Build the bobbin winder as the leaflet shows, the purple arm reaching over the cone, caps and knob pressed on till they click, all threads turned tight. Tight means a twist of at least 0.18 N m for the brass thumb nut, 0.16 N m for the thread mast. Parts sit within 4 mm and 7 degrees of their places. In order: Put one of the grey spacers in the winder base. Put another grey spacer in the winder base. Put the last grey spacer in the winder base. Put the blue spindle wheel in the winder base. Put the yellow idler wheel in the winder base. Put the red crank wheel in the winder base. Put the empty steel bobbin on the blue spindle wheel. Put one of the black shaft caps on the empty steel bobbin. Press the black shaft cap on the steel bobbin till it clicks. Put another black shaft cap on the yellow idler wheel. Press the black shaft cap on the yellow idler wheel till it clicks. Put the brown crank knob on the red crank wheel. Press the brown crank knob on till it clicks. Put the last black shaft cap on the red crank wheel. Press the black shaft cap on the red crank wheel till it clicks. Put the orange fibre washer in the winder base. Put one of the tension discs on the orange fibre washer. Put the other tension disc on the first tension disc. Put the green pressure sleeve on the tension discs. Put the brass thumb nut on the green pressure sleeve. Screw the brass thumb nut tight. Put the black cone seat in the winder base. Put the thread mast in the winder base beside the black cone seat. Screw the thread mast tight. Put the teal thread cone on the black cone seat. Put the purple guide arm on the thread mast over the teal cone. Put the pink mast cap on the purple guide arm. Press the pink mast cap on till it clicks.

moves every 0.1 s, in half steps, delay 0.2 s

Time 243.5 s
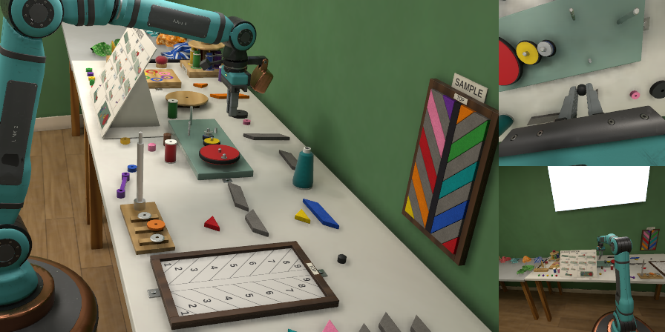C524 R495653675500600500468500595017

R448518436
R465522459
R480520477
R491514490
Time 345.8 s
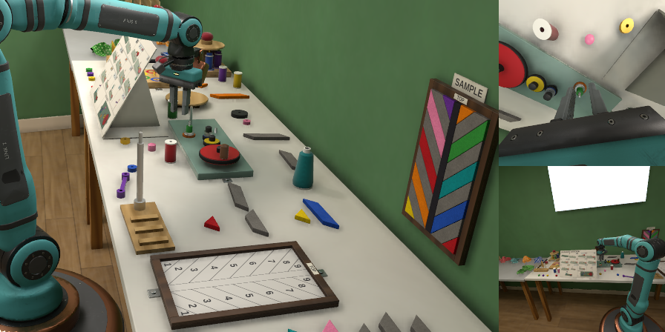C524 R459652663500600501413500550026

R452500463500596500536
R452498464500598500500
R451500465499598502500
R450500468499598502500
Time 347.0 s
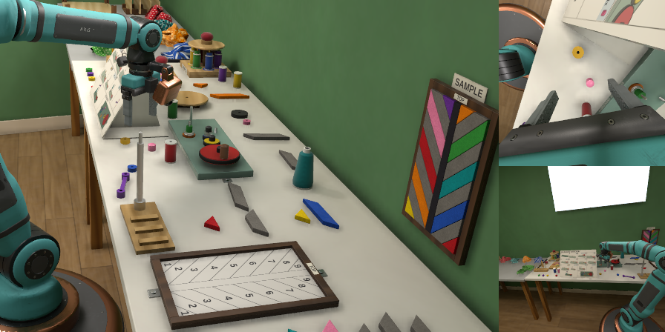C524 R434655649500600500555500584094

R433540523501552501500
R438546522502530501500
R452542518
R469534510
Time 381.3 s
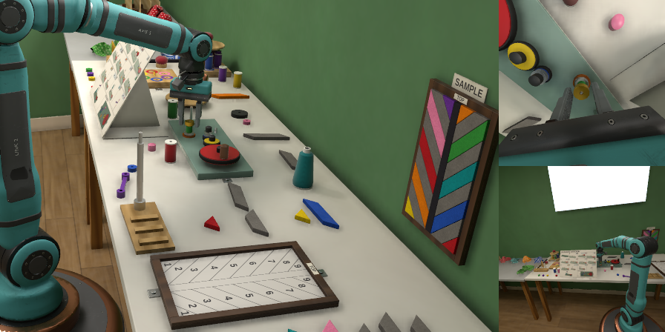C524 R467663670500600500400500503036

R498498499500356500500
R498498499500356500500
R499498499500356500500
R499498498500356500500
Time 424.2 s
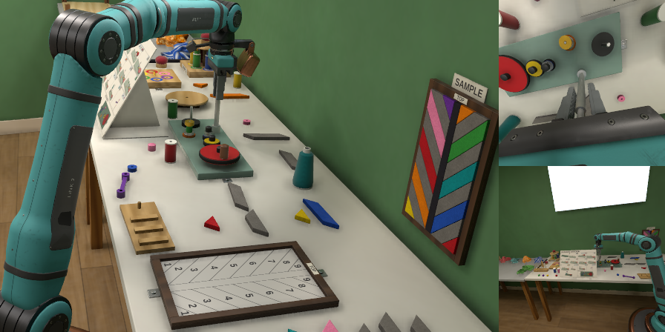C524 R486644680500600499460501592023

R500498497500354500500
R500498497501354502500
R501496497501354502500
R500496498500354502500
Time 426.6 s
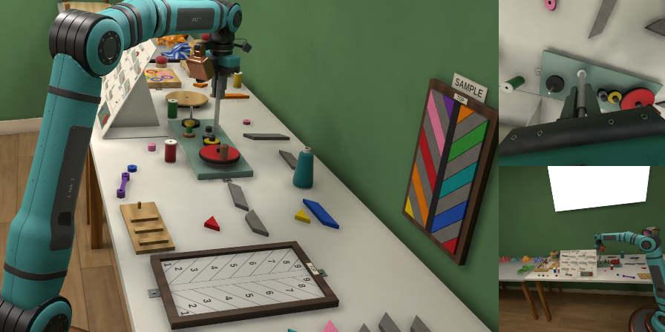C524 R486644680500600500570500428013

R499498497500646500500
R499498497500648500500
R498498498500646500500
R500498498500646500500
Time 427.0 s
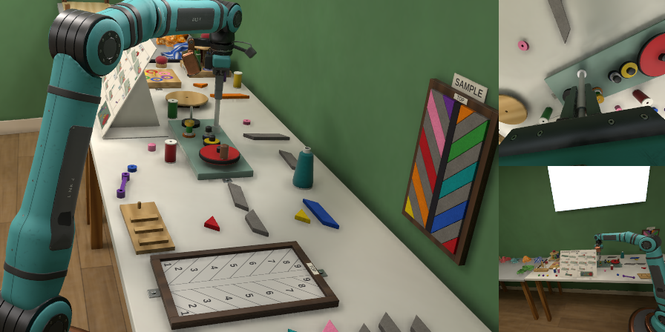C524 R486644680500600500500500400013

R499498498500644500500
R499498498500646500500
R499498498500646500500
R498498499500646500500
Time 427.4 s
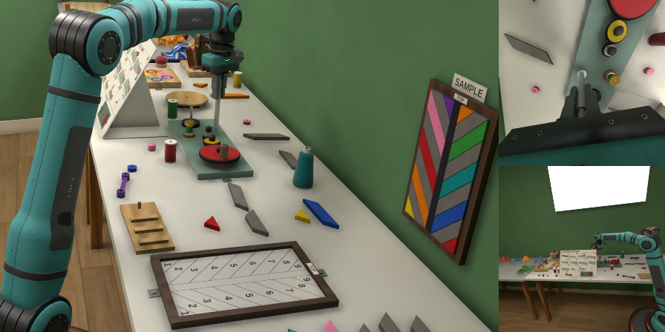C524 R486644680500600500427500432013

R499498497500644500500
R499498498500644500500
R500498498500646500500
R500498498498646500500
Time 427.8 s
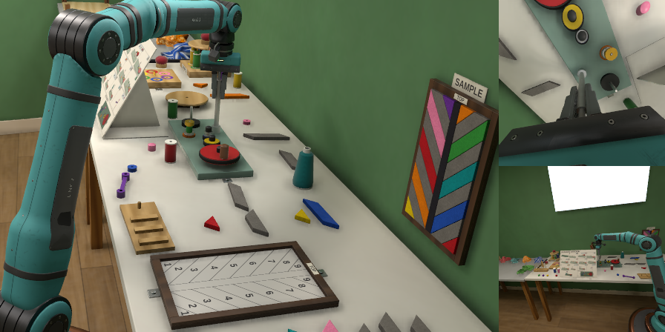C524 R486644680500600500400500506013

R499498498500646500500
R499498498500646500500
R499498499500646500500
R498498499500646500500
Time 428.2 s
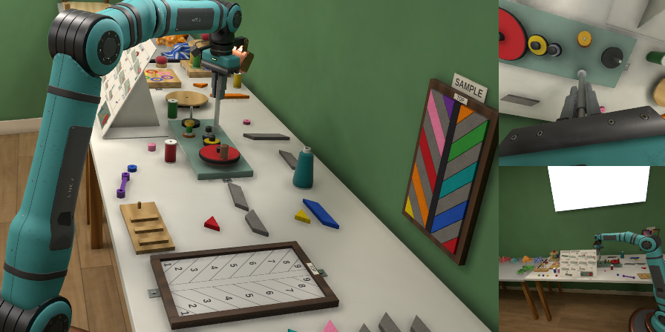C524 R486644680500600500436500577013

R499498497500644500500
R500498498500644500500
R500498498500646500500
R500498498500646500500
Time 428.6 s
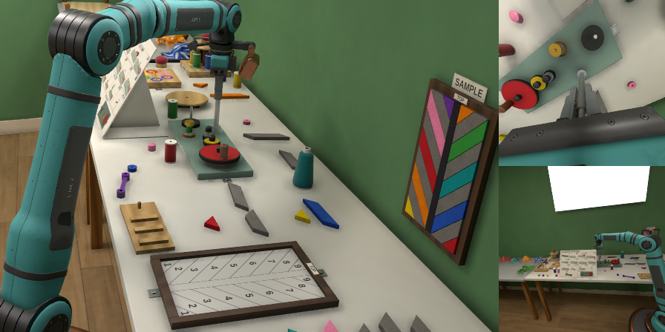C524 R486644680500600500512500599013

R499498498500646500500
R499498498500646500500
R499498499500646500500
R499498497500646500500
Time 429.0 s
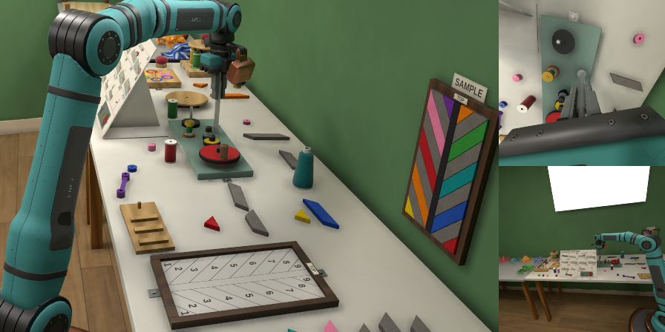C524 R486644680500600500581500559013

R499498497500624500500
R500498498500582500500
hold
hold
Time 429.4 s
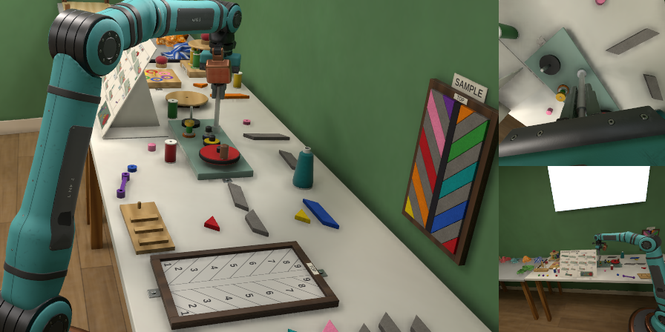C524 R486644680500600500599500486013

hold
hold
R500498498500500500510
hold
hold
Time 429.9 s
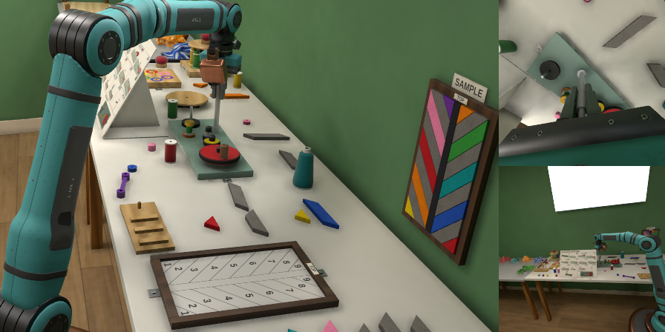C524 R486644680500600500597500476013

hold
R499496496500496500500
R499496496500460500500
R500496498500414500500
R500496498500378500500
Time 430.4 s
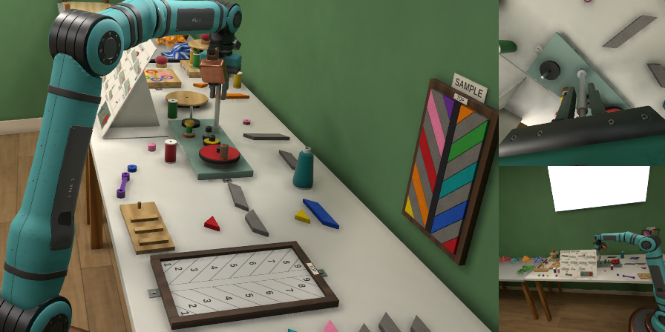C524 R486644680500600499597500477023

R500496498500360500500
R500498498502356500500
R499498497502354501500
R499498497502354501500
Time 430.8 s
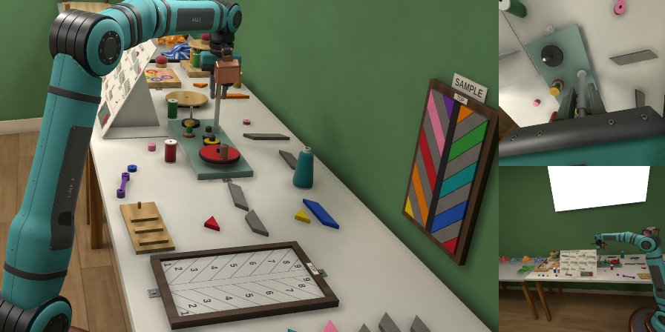C524 R486644680500600499595500531023

R498496496500354500500
R500496497500354500500
R500496496500356500500
R500496498500356500500
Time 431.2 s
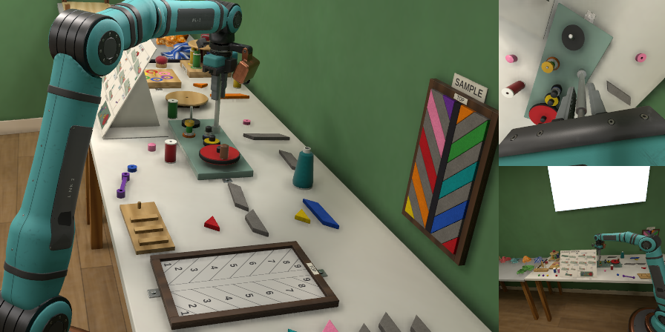C524 R486644680500600500542500591023

R500498496500356500500
R498498498502354500500
R499498497502354501500
R499496497502354501500
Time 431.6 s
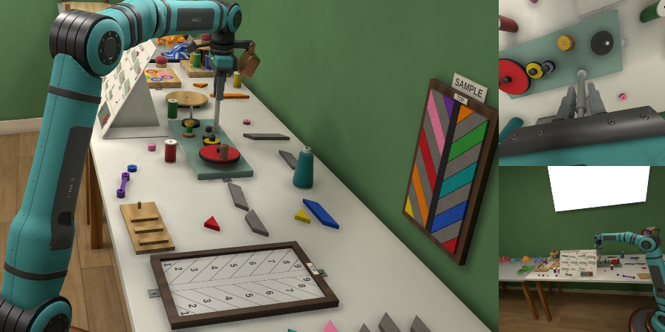C524 R486644680500600499464501593023

R500496497501354501500
R501496497500354500500
R501496497500354500500
R500496498500356500500
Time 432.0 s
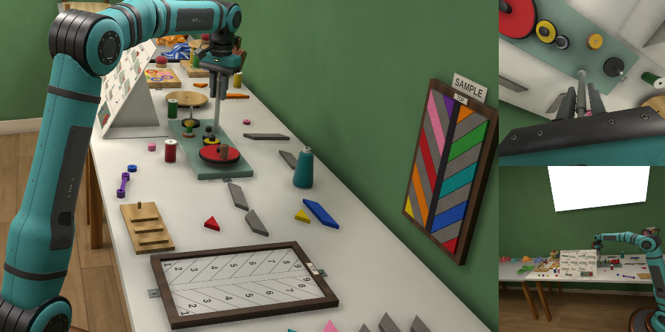C524 R486644680500600500407500537023

R500496498500356502500
R499498498500356502500
R499498497499354502500
R500498497500354500500
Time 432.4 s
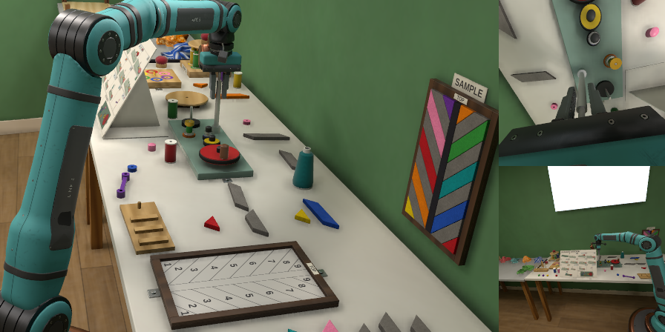C524 R486644680500600500409500458023

R500496497501354501500
R501496497501354502500
R499496498501354502500
R500498498500354500500
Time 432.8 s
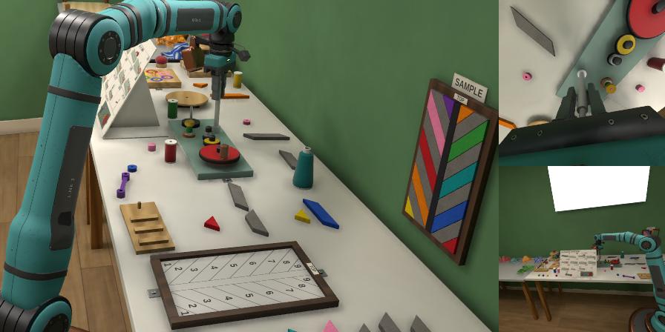C524 R486644680500600500468500405023

R498498498500356500500
R499498496500372500500
R499496497500414500500
R500496497500456500477
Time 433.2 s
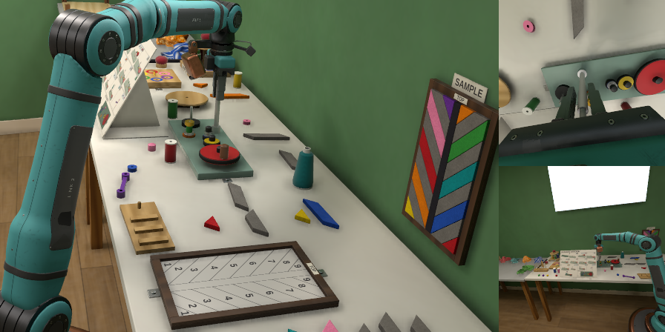C524 R486644680500600500548500412023

hold
hold
hold
R500498497500518500500
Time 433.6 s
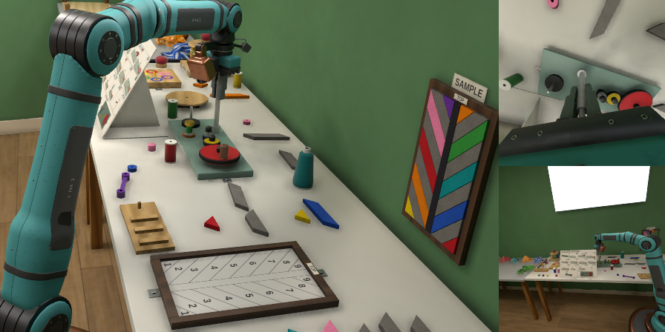C524 R486644680500600500577500436013

R500498497500560500500
R500498497500602500500
R500498497500630500500
R500498497500642500500
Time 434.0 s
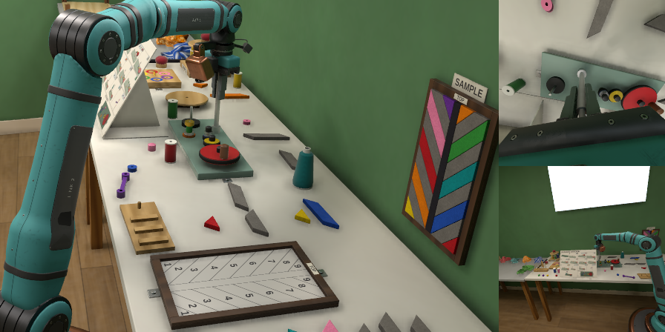C524 R486644680500600500566500425013

R499498497500644500500
R499498498500646500500
R498498498500646498500
R498498498500646498500
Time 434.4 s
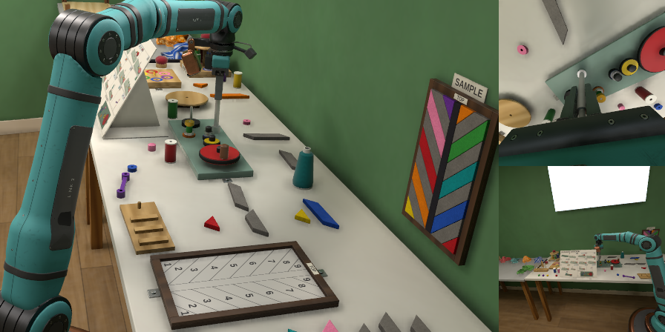C524 R486644680499600500494500400013

R499498498499646498500
R499498498499644498500
R499498499499644499500
R498498499498644499500
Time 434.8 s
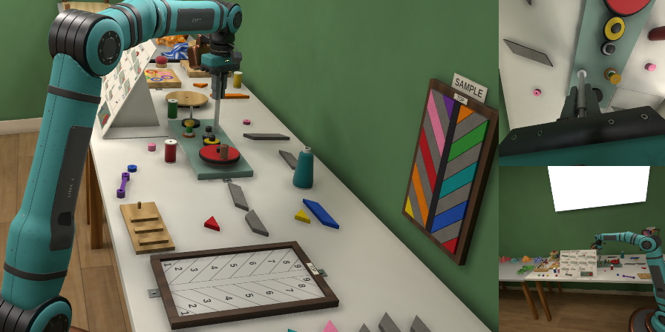C524 R486644680500600500423500437013

R498498499498646499500
R500498498498646500500
R500498498498646500500
R500498498498646500500
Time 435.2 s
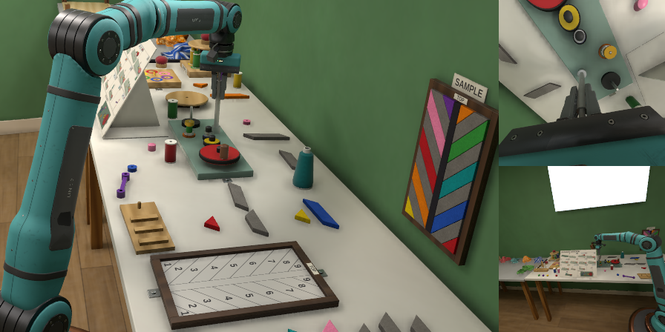C524 R486644680500600500401500512013

R499498498498646501500
R499498498498646501500
R499498499499646501500
R500498500499646502500
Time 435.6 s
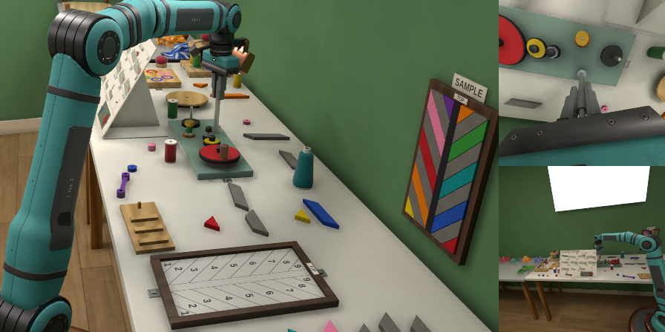C524 R486644680500600500441500581013

R501498498499644502500
R500498498500644502500
R500498498500644502500
R499498498500646500500
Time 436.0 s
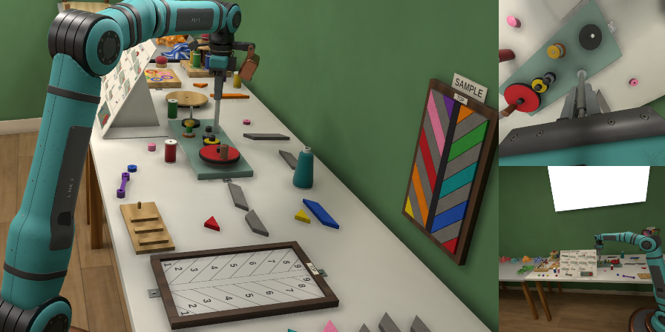C524 R486644680500600500518500598013

R499498498500646500500
R499498498500646500500
R500498497500646500500
R499498497500644500500
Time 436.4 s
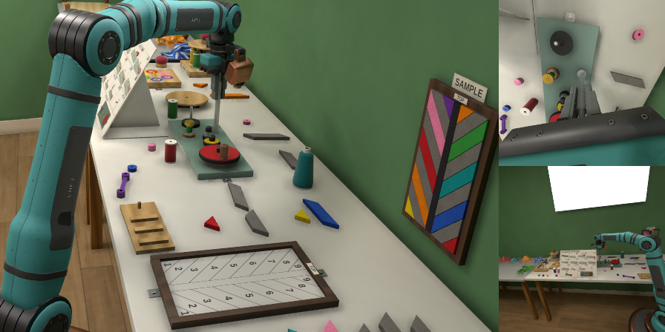C524 R486644680500600499584500554013

R501498498500614500500
R500498498500570500500
hold
hold
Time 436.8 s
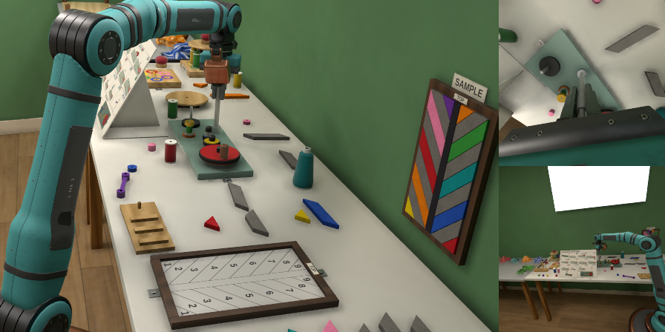C524 R486644680500600499599500483013

hold
hold
R500498498500500500510
hold
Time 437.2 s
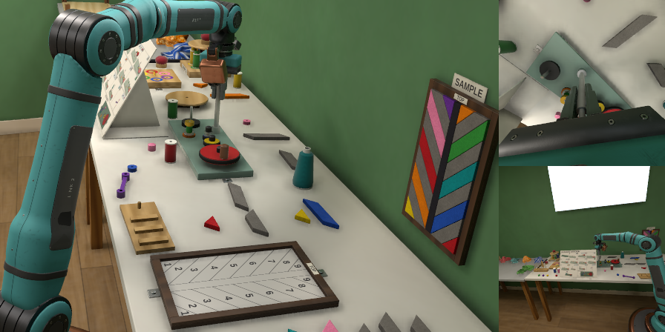C524 R486644680500600499597500476013

hold
hold
R499496496502486500500
R499496496502446500500
R499496496500404500500
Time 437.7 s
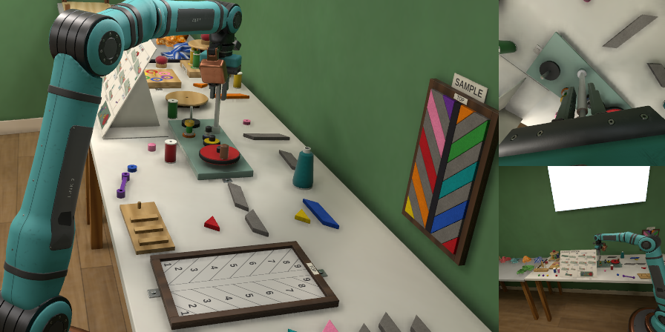C524 R486645680500600499597500476023

R500496498500372500500
R500498498500360500500
R500498498500358500500
R499496497500356500500
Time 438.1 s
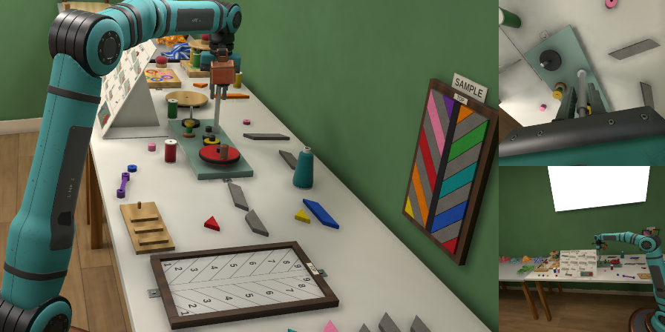C524 R486644680500600499599500517023

R499496497500356500500
R500496497501356501500
R501498497501358502500
R501498497501358502500
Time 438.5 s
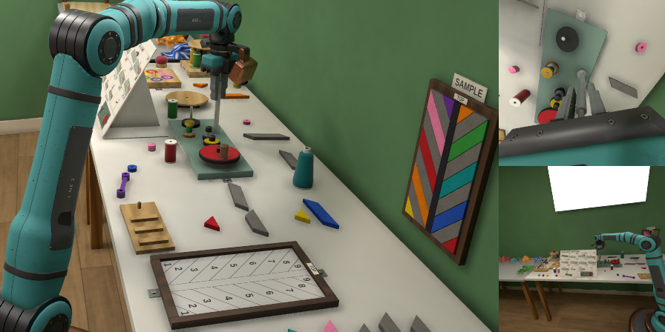C524 R486644680500600499556501583023

R500498498500358500500
R498496498502356500500
R498496498502356500500
R500496496502356501500
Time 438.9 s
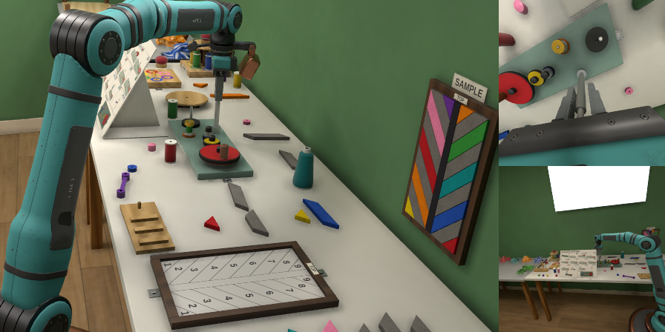C524 R486645680500600499480501598023

R501496496500356500500
R500498497500358500500
R499496498500358500500
R499498498501358502500
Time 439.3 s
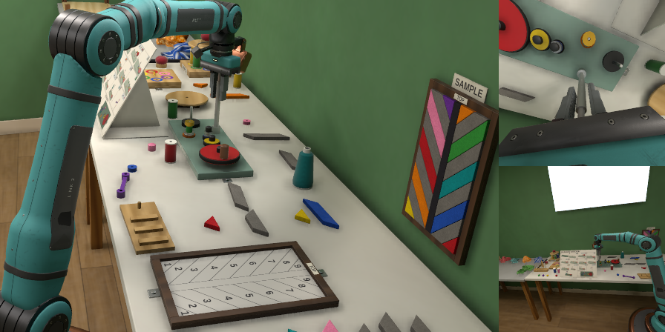C524 R486644680500600500415500553023

R500496498500356502500
R500496496500356502500
R500496498502356500500
R499502497502370501500
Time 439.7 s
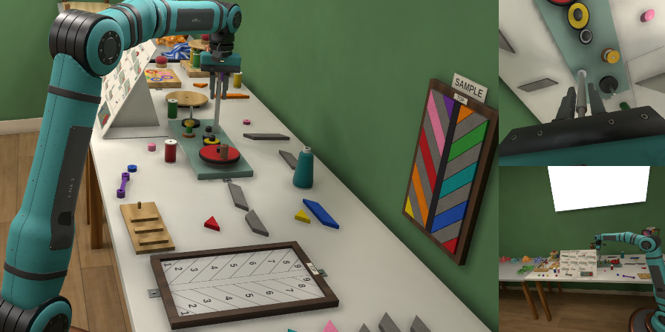C524 R486644680500600499403500477023

R500516497500410500500
R500528497500454500477
R501524497
hold
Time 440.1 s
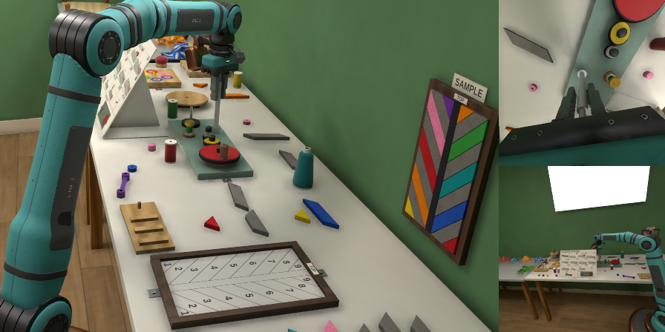C524 R486645680500600500443500418023

hold
R499520498500514500500
R499520498500554500500
R499520498500596500500
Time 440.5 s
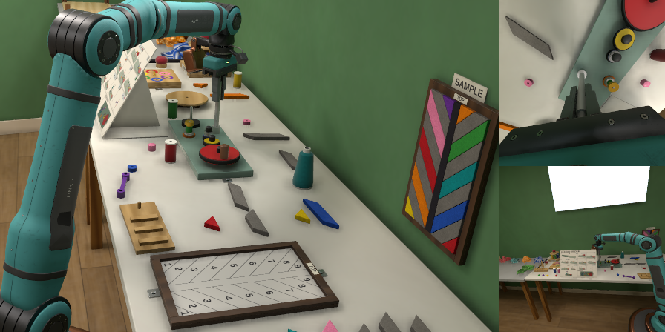C524 R486646680500600500449500414013

R499520498498628501500
R500520497500642500500
R500520497500646500500
R501520498500646500500
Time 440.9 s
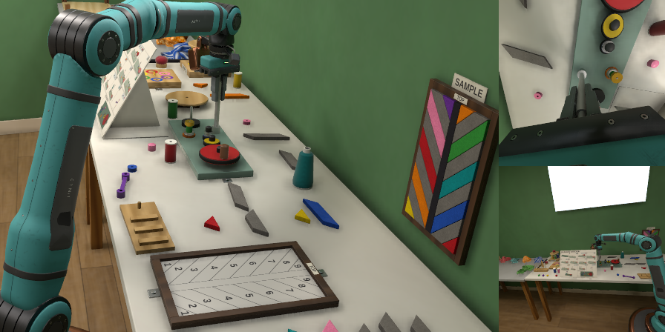C524 R486646680500600500420500440013

R500522498500646500500
R500522498500646500500
R500522498500646500500
R499522498500646500500
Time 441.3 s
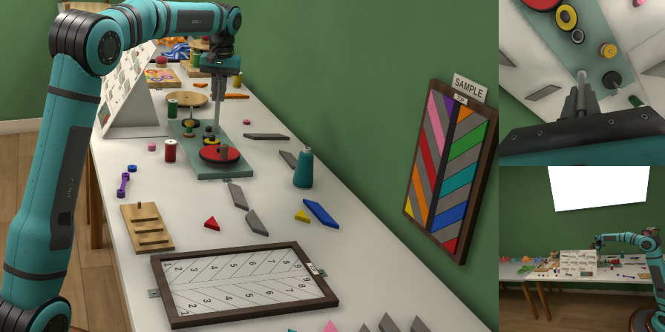C524 R486646680500600500401500516013

R499522498500646500500
R499522499500646500500
R498522499500646500500
R498520499498646499500
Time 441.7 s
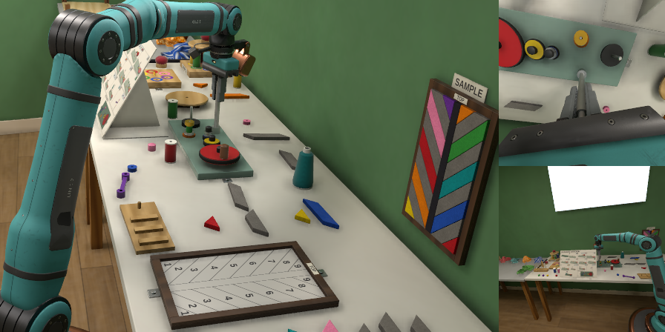C524 R486646680500600500443500582013

R498520498498646500500
R498520498498648500500
R500520498500648500500
R499520498500648500500
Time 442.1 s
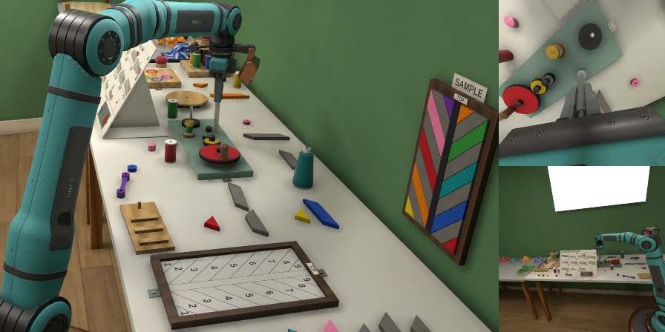C524 R486646680500600500519500598013

R499520498500648500500
R500520500500628500500
R498520499500586500500
hold
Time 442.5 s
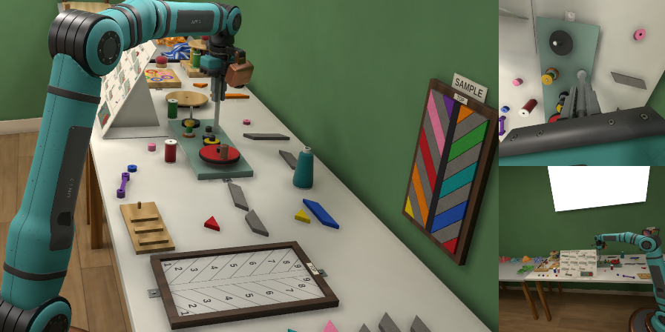C524 R486646680500600500584500554014

hold
hold
hold
R500520498500504500511
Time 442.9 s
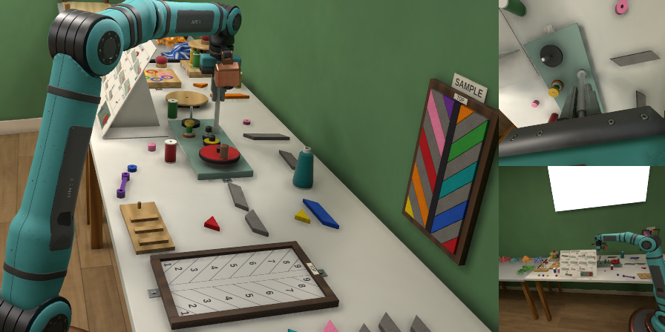C524 R486646680500600500598500522014

hold
hold
hold
hold
